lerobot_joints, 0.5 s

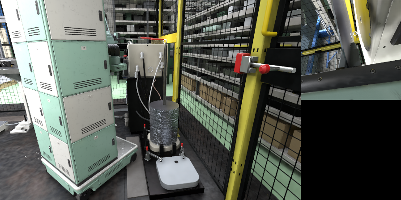R joints -68 33 -21 93 89 -64 -142, 744 254 1161, 95 -32 -4, -4 1 -100, 2. Torso joints 609. Camera -717 -1179 1076, 77 56 -31, 59 -81 0
{"j1.pos": -67.9, "j2.pos": 33.4, "j3.pos": -21.4, "j4.pos": 93.4, "j5.pos": 88.8, "j6.pos": -63.9, "j7.pos": -142.3, "grip.pos": 2, "t1.pos": 608.6}

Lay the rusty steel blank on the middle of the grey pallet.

{"j1.pos": -69.9, "j2.pos": 21.7, "j3.pos": -23.5, "j4.pos": 98.9, "j5.pos": 91.1, "j6.pos": -74.5, "j7.pos": -149.2, "grip.pos": 0, "t1.pos": 609.0}
